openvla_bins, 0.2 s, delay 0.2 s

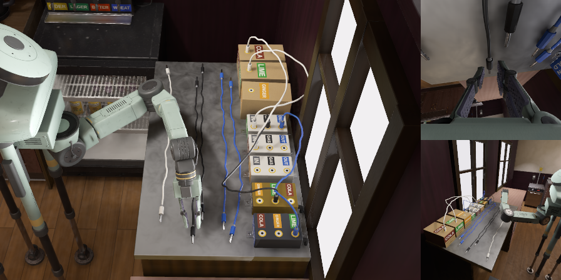R -59 262 1635, 11 96 25, 99 -9 -9, 26. Base. Camera 1433, 3 -67 -74

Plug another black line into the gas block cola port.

129 130 130 128 128 128 55 128 128 128
